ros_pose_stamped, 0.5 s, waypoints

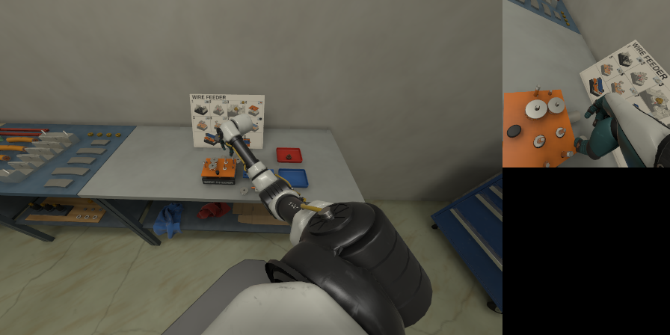R 592 -396 118, 0 0 -100, 100 -3 0, 26, tips 15 18 124, 15 76 125, 6 43 73, -10 41 64, -22 40 58. Base. Head -43 47. Camera 52 -59 675, 50 -46 -73, -68 -74 0
pose: {position: {x: 0.5923, y: -0.3961, z: 0.1176}, orientation: {x: -0.717, y: -0.697, z: 0.000, w: 0.002}}
gripper: {position: 0.0261}
thumb: {thumb_x: 0.0155, thumb_y: 0.0183, thumb_z: 0.1242}
index: {index_x: 0.0147, index_y: 0.0755, index_z: 0.1253}
middle: {middle_x: 0.0065, middle_y: 0.0433, middle_z: 0.0732}
ring: {ring_x: -0.0098, ring_y: 0.0405, ring_z: 0.0641}
little: {little_x: -0.0217, little_y: 0.0399, little_z: 0.0577}
base: {forward: 0.0000, left: 0.0000, turn_left: 0.000}
head: {pan: -0.744, tilt: 0.820}

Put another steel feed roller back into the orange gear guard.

pose: {position: {x: 0.5955, y: -0.4579, z: 0.0471}, orientation: {x: -0.762, y: -0.648, z: -0.002, w: 0.000}}
thumb: {thumb_x: 0.0156, thumb_y: 0.0189, thumb_z: 0.1242}
middle: {middle_x: 0.0065, middle_y: 0.0439, middle_z: 0.0739}
ring: {ring_x: -0.0099, ring_y: 0.0403, ring_z: 0.0654}
little: {little_x: -0.0207, little_y: 0.0388, little_z: 0.0595}
base: {forward: -0.0001, left: 0.0001, turn_left: 0.000}
